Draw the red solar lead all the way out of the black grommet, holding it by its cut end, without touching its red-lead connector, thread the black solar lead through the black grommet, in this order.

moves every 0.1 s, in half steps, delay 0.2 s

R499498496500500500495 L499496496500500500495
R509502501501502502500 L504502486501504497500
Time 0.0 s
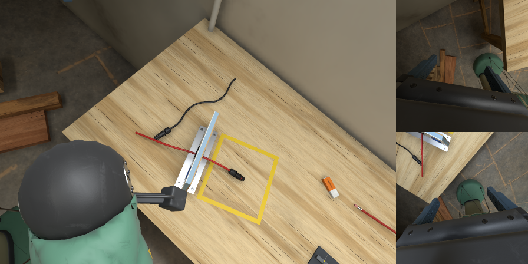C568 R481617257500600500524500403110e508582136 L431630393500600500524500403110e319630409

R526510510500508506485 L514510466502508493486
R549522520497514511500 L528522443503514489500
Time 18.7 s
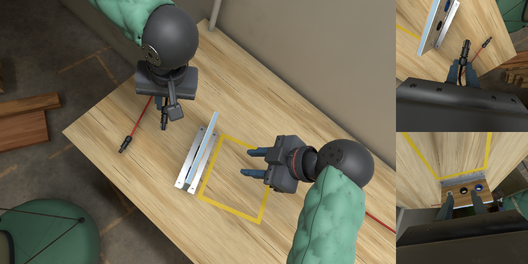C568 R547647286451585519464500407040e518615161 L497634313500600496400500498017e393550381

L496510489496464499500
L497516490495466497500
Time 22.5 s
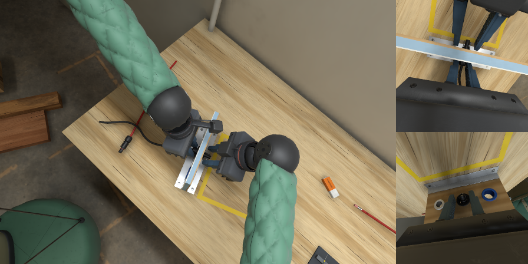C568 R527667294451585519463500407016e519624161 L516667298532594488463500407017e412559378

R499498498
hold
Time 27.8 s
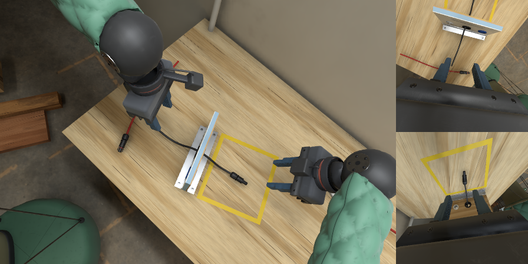C568 R564650279461591516463500407048e518611163 L496632306519598493464500407050e386551384

done
